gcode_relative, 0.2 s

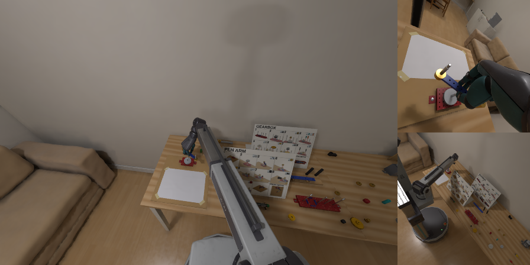R 603 342 123, 2 3 -100, -82 57 0, 12, tips 15 33 122, 24 60 122, 6 60 123, -8 29 64, -17 31 57. Base. Camera 36 186 872, 72 11 -68, 16 -99 0

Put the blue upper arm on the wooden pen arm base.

G91 G1 X-5.9 Y5.0 Z-18.6 A-0.3 B0.0 C0.4 S0.3
M100 (base) 0.0 -0.3 0.0
